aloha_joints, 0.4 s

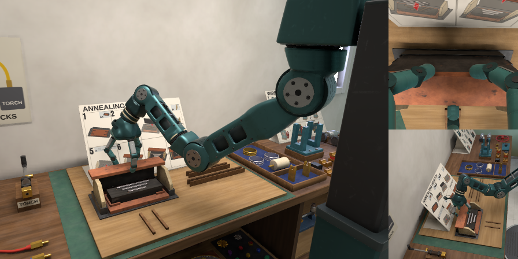R joints -23 44 86 25 -97 153, 554 255 914, -3 1 -100, -48 -88 1, 63, tips 0 -37 151, 30 17 151, -43 25 153. Torso joints 592. Base. Camera -322 524 1320, 82 -49 -30, -51 -86 3
[-0.404, 0.767, 1.495, 0.431, -1.689, 2.662, 0.43, 0.000, -0.037, 0.151, 0.030, 0.017, 0.151, -0.043, 0.025, 0.153, 0.592, 0.000, 0.000, 0.000]

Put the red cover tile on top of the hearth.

[-0.404, 0.769, 1.490, 0.432, -1.688, 2.662, 0.65, 0.000, -0.058, 0.153, 0.050, 0.029, 0.153, -0.049, 0.029, 0.153, 0.592, 0.000, 0.000, 0.000]
